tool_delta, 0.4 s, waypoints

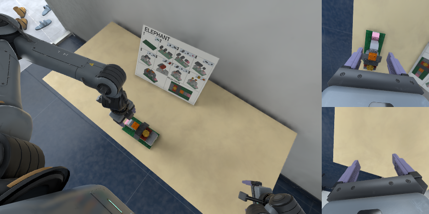R 365 727 -119, 0 100 0, 7 0 100, 94. L -156 674 210, 0 100 0, 56 0 83, 71. Base. Camera 837, 0 93 36, 100 0 0

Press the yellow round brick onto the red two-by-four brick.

R500500500500500500500 L505500499500500500500 B500500500
